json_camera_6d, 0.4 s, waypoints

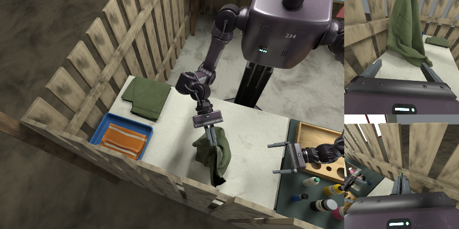R 161 112 831, 24 97 -3, -97 24 -2, 4. L 464 204 971, -90 18 39, 1 -89 45, 110. Base. Camera 1211, -9 -45 -89
{"right": {"position": [0.161, 0.112, 0.831], "rotation": [0.009, -0.037, -0.999, -0.972, 0.235, -0.017], "gripper": 0.004}, "left": {"position": [0.464, 0.204, 0.971], "rotation": [-0.428, -0.412, -0.804, 0.011, -0.893, 0.451], "gripper": 0.110}, "base": [0.000, 0.000, 0.000]}

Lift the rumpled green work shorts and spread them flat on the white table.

{"right": {"position": [0.155, 0.084, 0.783], "rotation": [-0.003, -0.108, -0.994, -0.967, 0.252, -0.025], "gripper": 0.006}, "left": {"position": [0.464, 0.204, 0.971], "rotation": [-0.428, -0.413, -0.804, 0.012, -0.892, 0.452], "gripper": 0.110}, "base": [0.000, 0.000, 0.000]}
